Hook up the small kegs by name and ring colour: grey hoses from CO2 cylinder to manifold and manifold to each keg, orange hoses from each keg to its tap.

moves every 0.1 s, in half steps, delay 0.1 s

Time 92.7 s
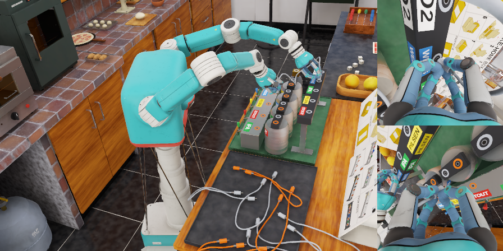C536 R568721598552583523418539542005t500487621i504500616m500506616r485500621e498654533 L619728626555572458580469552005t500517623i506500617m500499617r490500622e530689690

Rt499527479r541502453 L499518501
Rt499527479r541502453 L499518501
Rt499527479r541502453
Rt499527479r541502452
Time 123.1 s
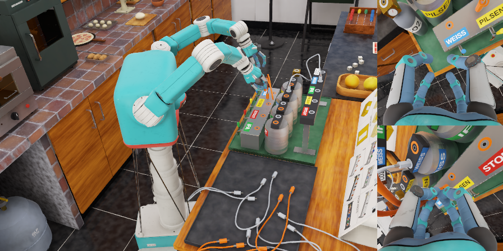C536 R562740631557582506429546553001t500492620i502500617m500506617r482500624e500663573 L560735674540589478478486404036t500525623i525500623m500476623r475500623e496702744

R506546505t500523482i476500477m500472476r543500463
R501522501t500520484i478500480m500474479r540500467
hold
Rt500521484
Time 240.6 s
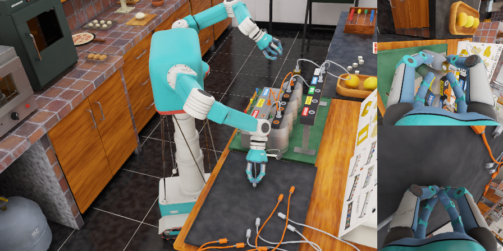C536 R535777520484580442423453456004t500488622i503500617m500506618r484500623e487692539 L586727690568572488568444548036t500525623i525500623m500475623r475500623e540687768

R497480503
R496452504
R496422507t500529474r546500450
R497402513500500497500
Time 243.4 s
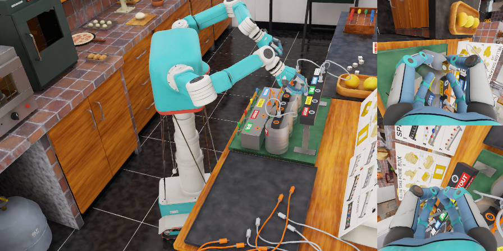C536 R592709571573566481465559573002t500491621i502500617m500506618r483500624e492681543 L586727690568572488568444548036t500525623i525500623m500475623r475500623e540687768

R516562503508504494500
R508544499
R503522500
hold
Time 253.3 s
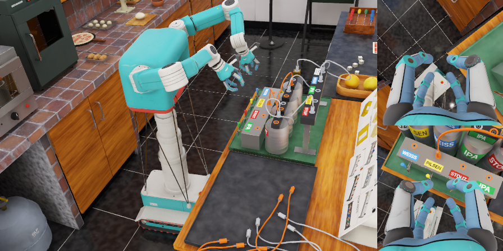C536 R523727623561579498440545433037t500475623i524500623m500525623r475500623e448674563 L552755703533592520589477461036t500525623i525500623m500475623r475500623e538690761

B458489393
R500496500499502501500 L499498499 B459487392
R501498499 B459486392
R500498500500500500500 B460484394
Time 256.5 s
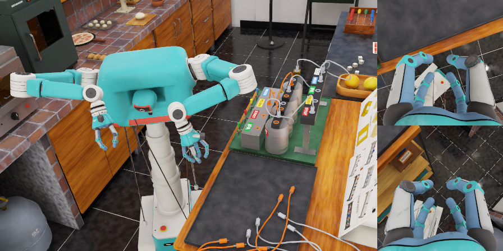C536 R392727526519579442417544534037t500475623i524500623m500525623r475500623e311674570 L477755527530592476493477403036t500525623i525500623m500475623r475500623e527690555

B565458471
B560457474
B555456478
B550455483
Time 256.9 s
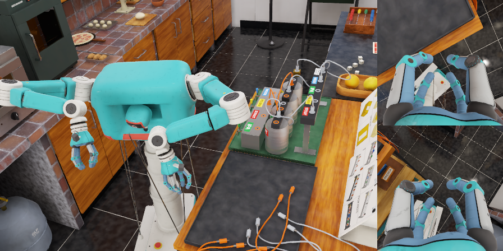C536 R374727503509579440423544547037t500475623i524500623m500525623r475500623e302674559 L459755490526592472478477405036t500525623i525500623m500475623r475500623e513690512

B544454488
B536453493
R502496504 B528453499
B521452505
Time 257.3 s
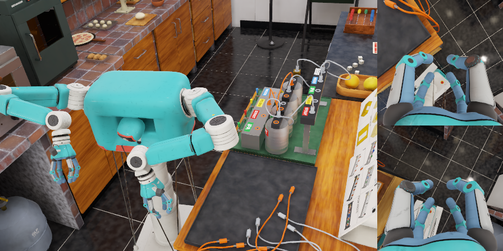C536 R362728489504580440428544554037t500475623i524500623m500525623r475500623e296674554 L445756469523593470470478407036t500525623i525500623m500475623r475500623e504690490

B513451511
R502496504500498500500 B504451517
hold
hold
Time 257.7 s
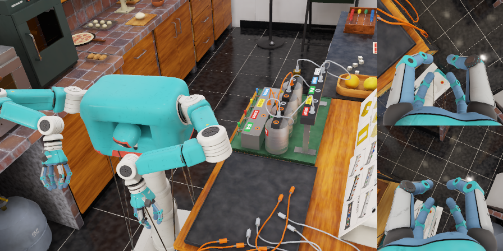C536 R360728482504580440428544553037t500475623i524500623m500525623r475500623e295674545 L442755461523592470469477408036t500525623i525500623m500475623r475500623e503690483

hold
hold
hold
hold
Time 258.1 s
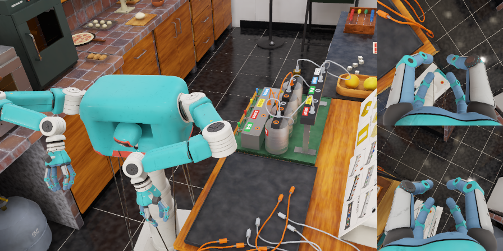C536 R361728482505580440427544553037t500475623i524500623m500525623r475500623e294674546 L443755462523592470470477407036t500525623i525500623m500475623r475500623e502690483

hold
hold
hold
L519502493508504491500 B500500500
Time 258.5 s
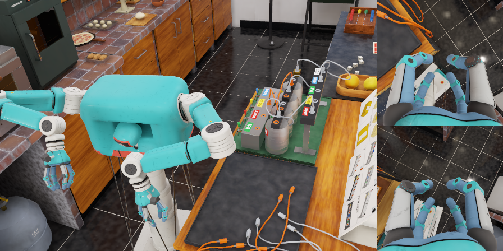C536 R361727483504579439428544553037t500475623i524500623m500525623r475500623e294674546 L443755462523592470470477407036t500525623i525500623m500475623r475500623e502690483

L542506486517508481500
L561510477524512473500
R495496506500502500500 L564510476529516467500
L570508479534516468500
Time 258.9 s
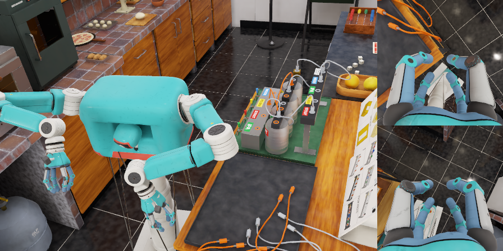C536 R361728480505580440427544553037t500475623i524500623m500525623r475500623e295674545 L452757458533592479463492407036t500525623i525500623m500475623r475500623e504691482

R502496504 L578514473536514468500
R504500496500498500500 L583516470539514468500e494504498
L581516473542514471500e483488498
L577516477538512475500e481494497
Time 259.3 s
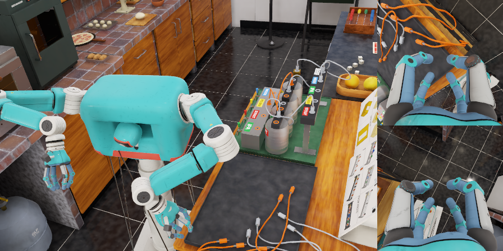C536 R361727482504580440428544553037t500475623i524500623m500525623r475500623e294674546 L468760453554584498454527415036t500525623i525500623m500475623r475500623e503693482

L574520483534510480500e484502497
L562526491523508486500e493508496
R501496499 L544524496511504494500e506508500
L523514501
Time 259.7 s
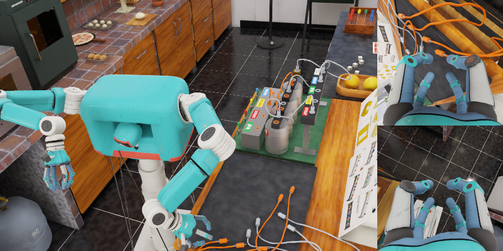C536 R360727482504579439428544553037t500475623i524500623m500525623r475500623e294674547 L485766449567573514455555429036t500525623i525500623m500475623r475500623e501693482

L507504504
hold
hold
L520510510500498500500
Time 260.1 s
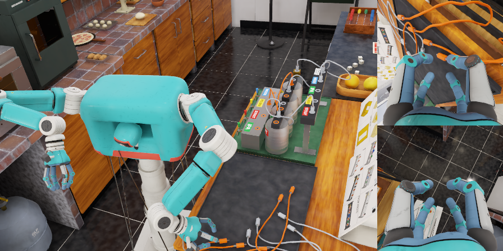C536 R361727482504579439428544553037t500475623i524500623m500525623r475500623e294674546 L487767449567573514455555430036t500525623i525500623m500475623r475500623e501694482

L541522517500496503500
L548532521
L544534520499498504500
L525528514
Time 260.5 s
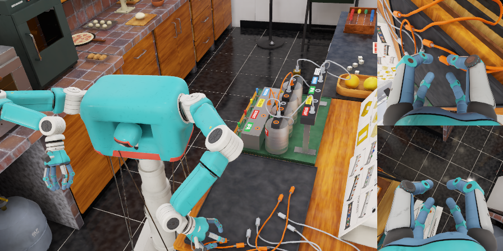C536 R361727482504579439428544553037t500475623i524500623m500525623r475500623e294674546 L495773452565574516455554429036t500525623i525500623m500475623r475500623e509696484

R500498503 L509520508
hold
hold
Lt500502501
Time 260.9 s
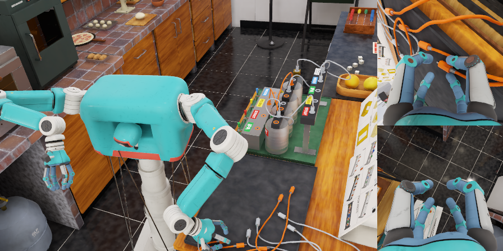C536 R360727483504579439428544553037t500475623i524500623m500525623r475500623e294674546 L497776453564575515455553428034t500523622i525500623m500475623r475500623e510696484

Lt500503501
Lt500499501i496500500m500504500r504500500
L503506505t500490501i488500500m500512500r512500500
L502510507i488500500m500512500r512500500
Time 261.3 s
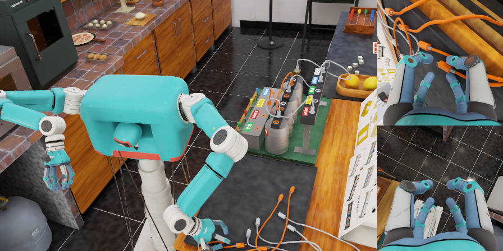C536 R360727483504579439428544553037t500475623i524500623m500525623r475500623e294674546 L497777453564575515455553428032t500522622i524500623m500477623r477500623e510697484

L503510508t500495499i494500498m500506498r506500498
L503504503t500484491i477500486m500524486r524500486
L503504503t500473481i464500471m500536471r538500470
Lt500466472i460500459m500539459r545500455
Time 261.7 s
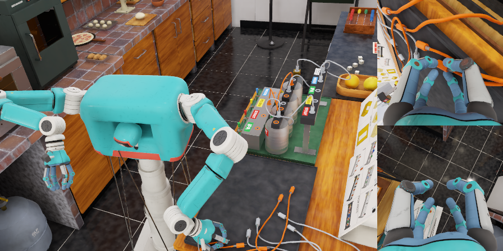C536 R360727483504579439428544553037t500475623i524500623m500525623r475500623e294674546 L497778453564575516455553428007t500514622i507500618m500494618r485500622e510697483

Li466500464m500532465r544500455
L503502503m500532465r543500454
Li467500465m500531466r543500454
Lt500470474i467500466m500531467r543500455
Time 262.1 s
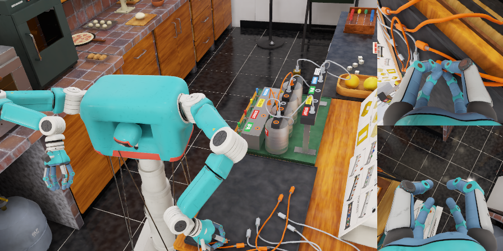C536 R360727483504579439428544553037t500475623i524500623m500525623r475500623e294674546 L497778453564575516455553428002t500512621i505500617m500497617r486500622e510697483

Lt500471475i468500467m500531468r543500456
hold
Lt500471476i468500468m500530469r542500458
hold
